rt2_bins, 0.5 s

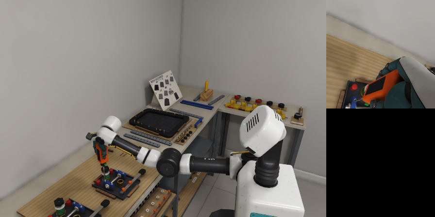R 738 -261 1030, -3 4 -100, 85 -53 -5, 36, tips 14 21 124, 22 71 125, 4 72 126, -13 71 120, -27 69 109. Base. Camera 153 659 1773, 25 -87 -42, -96 -29 2

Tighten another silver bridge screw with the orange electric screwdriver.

0 130 124 120 128 128 128 200 129 128 128 127 128 128 128 128 128 128 128 128 128 128 128 128 128 128
